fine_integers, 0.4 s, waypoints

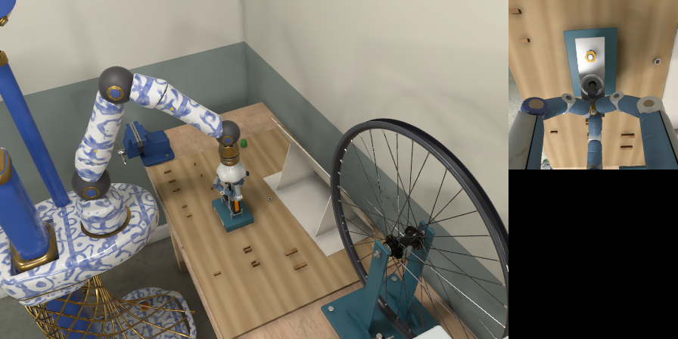R 460 -128 133, 0 0 -100, 83 -55 0, 11, tips 0 -14 132, 13 4 133, -10 9 132. Base. Camera 127 -1099 1140, 29 69 -66, 90 -42 -4
46012,-12783,13288,-27673,-14853,45,1111,0,-1361,13185,1319,446,13264,-984,869,13237,0,0,0

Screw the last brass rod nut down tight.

46010,-12771,13339,-21358,-22978,157,1380,0,-1483,13192,1433,564,13272,-1248,902,13244,3,9,1
